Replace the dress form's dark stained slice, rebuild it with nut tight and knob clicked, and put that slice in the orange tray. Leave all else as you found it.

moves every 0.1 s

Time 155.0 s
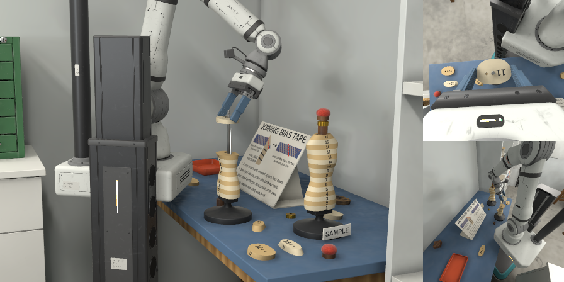C509 R510553661451585481464500593077e468449702

R500520500
R501526500
R501526500
R500526500
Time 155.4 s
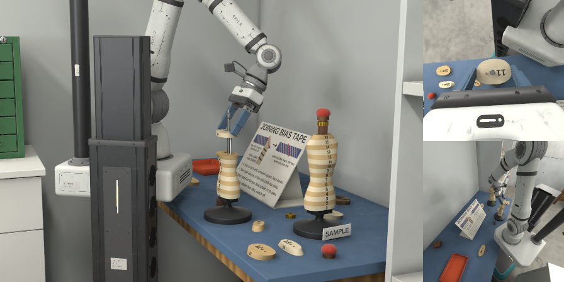C509 R510562661451585481464500593077e474451700

R500526500
R500525500
R500522500
R500516500
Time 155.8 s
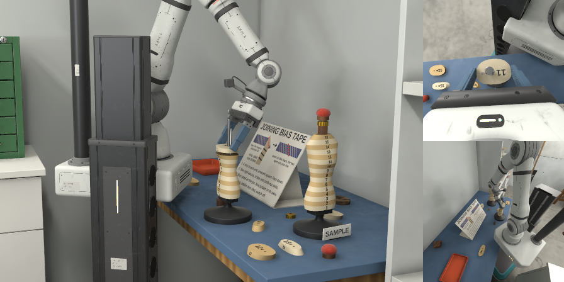C509 R510573661451585481464500593077e481453697

R500509500
hold
hold
R500501500500500500516
R500500500500500500520
